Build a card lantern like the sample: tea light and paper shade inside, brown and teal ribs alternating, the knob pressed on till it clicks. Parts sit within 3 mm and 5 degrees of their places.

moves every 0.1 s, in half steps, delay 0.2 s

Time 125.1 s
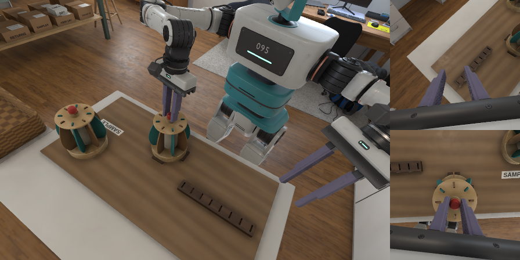C548 R495620368494600493426500568037e473566442 L566598296445581481467500594044e670573323

R500476502
R504454504
R512434512
R519424521e510440512
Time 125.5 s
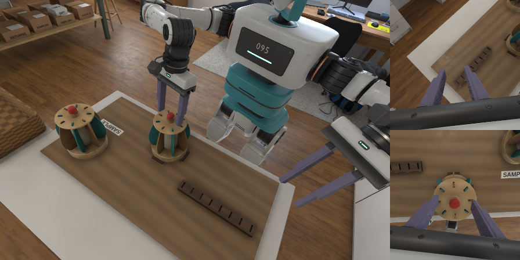C548 R495618368494600493426500568080e473565442 L566598296445581481467500594044e670573323

R531424533e509432522
R539430543e511434528
R533448539e509450524
R525466529
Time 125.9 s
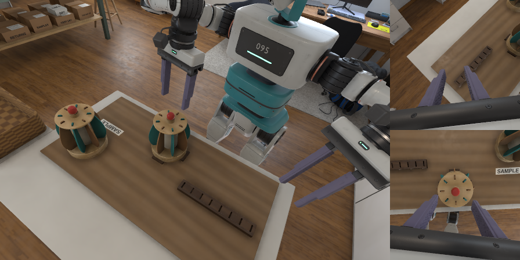C548 R499602373494600493426500568080e475554444 L566598296445581481467500594044e670573323

R514484514
hold
hold
hold
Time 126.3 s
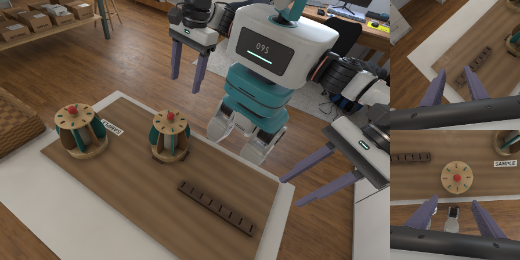C548 R505594379494600493426500568080e476547448 L566598296445581481467500594044e670573323

hold
hold
hold
hold
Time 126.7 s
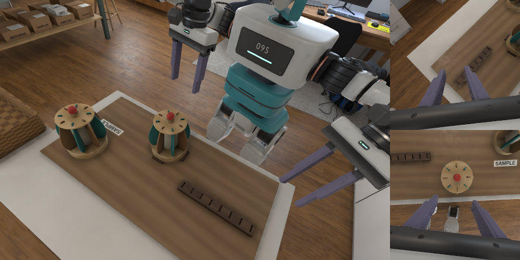C548 R505594379494600493426500568080e476547448 L566598296445581481467500594044e670573323

hold
hold
hold
hold
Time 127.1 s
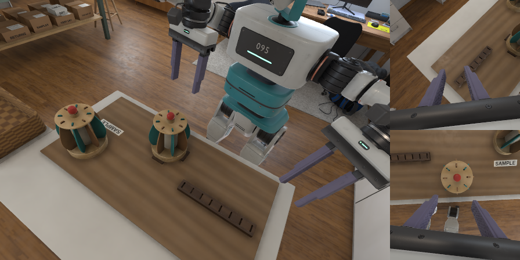C548 R505594379494600493426500568080e476547448 L566598296445581481467500594044e670573323

done
